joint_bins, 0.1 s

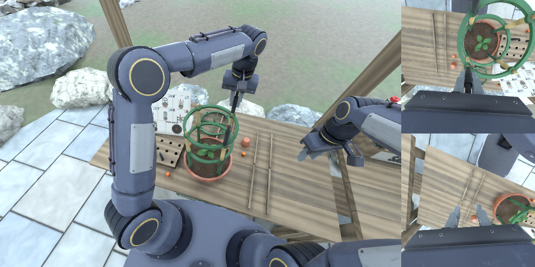R joints -22 10 -23 109 -18 63 -18, 391 -259 402, 0 0 -100, -43 90 0, 38. L joints -25 41 8 66 -23 85 36, 514 20 467, 0 0 -100, 0 100 0, 15. Torso joints 576. Base. Camera 43 19 900, 56 16 -81, 28 -96 0

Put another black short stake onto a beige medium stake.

128 128 128 128 128 128 128 88 128 128 128 130 128 127 128 0 128 128 128 128
